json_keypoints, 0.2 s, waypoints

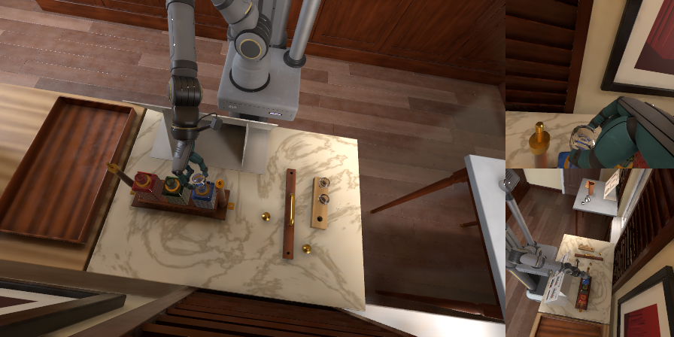R 513 -76 221, 26 45 -85, 87 -49 0, 19, tips 14 17 104, 12 60 105, 5 38 53. Base. Camera 705 44 802, -39 2 -92, -13 99 8
{"arm": {"points": [481.5, -130.7, 322.8, 495.9, -66.6, 220.5, 529.7, -85.7, 220.7], "thumb": [14.0, 17.5, 104.2], "index": [11.9, 59.9, 104.9], "middle": [4.9, 38.0, 52.9]}, "base": [0.0, 0.0, 0.000]}

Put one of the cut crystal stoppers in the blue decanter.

{"arm": {"points": [481.1, -130.6, 315.7, 502.1, -70.3, 213.4, 522.7, -81.9, 213.5], "thumb": [14.2, 33.4, 100.2], "index": [14.2, 44.8, 101.1], "middle": [4.9, 38.0, 52.8]}}
